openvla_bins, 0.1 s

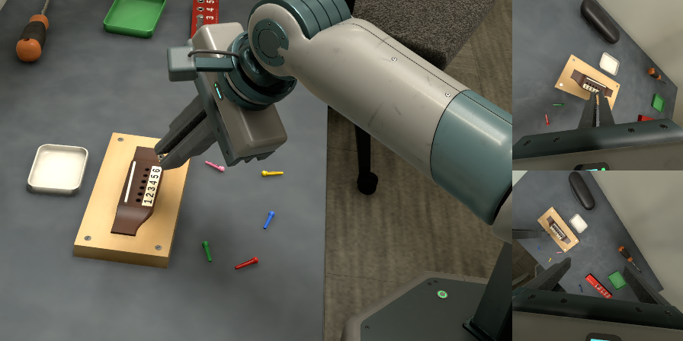R -194 -309 958, -11 77 63, -65 -54 54, 128. L -92 -19 926, -50 39 77, -36 -91 22, 7. Camera 669, 11 -77 -63

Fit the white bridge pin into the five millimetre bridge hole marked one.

128 128 128 128 128 128 255 125 130 127 105 132 144 14
